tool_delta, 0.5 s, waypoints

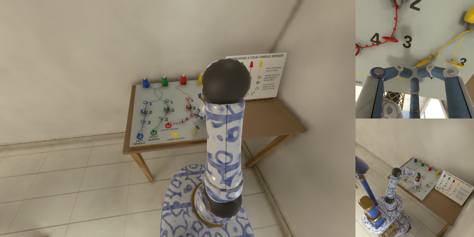R 162 611 482, 1 100 2, 99 -1 -13, 13, tips 0 -14 132, 13 7 132, -13 7 133. Base. Head -6 51. Camera 1426, 0 78 62, 100 0 0

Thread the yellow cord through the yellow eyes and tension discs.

R497498503499503566499t500499500i500500500m500500500 B500500500 E501500
